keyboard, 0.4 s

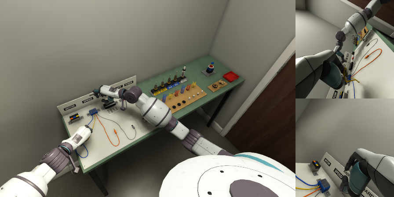R -268 830 695, -58 80 16, -75 -60 29, 9, tips 24 38 134, 26 79 135, 9 54 93. L -302 841 458, -16 76 63, -59 44 -68, 0, tips 20 -46 153, 26 -70 155, 9 -56 78. Base. Camera 1769, 4 76 65, 100 -5 0

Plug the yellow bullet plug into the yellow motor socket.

R> a23 f13 w29 i4 e5 j5 L> a23 r12 w20 k4 q10 l11
